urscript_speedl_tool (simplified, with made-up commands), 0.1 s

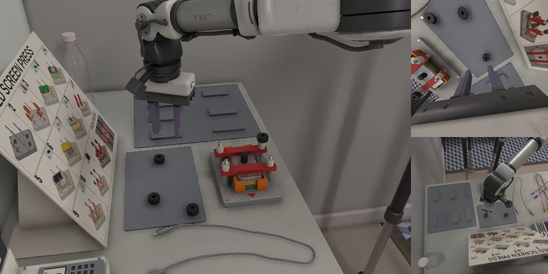R -79 426 646, 1 100 0, -97 0 26, 36. Base. Camera 1268, 0 57 82, 100 0 0

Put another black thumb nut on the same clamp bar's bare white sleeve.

speedl(in_tool([0.011, 0.056, 0.116, 0.00, -0.04, -0.07]), a=5)
rq_move(172)
set_base([0.000, 0.000, 0.00])
